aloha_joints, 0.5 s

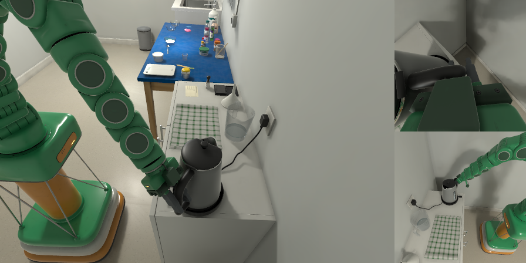R joints 24 9 -8 29 -37 -1 57, 687 -269 135, 53 -34 -78, -52 -85 2, 27. Camera 705 -526 641, 3 73 -68, 100 1 5
[0.414, 0.157, -0.142, 0.510, -0.649, -0.013, 0.998, 0.29]

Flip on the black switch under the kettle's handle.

[0.412, 0.156, -0.146, 0.512, -0.644, -0.015, 1.001, 0.56]
